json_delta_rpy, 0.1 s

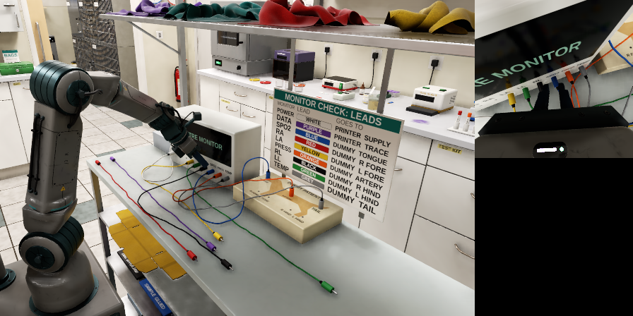R 557 100 946, 59 -10 -80, -17 -98 0, 19. Base. Camera -20 -827 1437, 56 72 -40, 79 -61 1

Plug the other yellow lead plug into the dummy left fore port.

{"arm": {"position": {"x": -6.5, "y": -17.3, "z": 1.7}, "rotation": {"roll": -0.2, "pitch": -0.3, "yaw": -4.0}}}
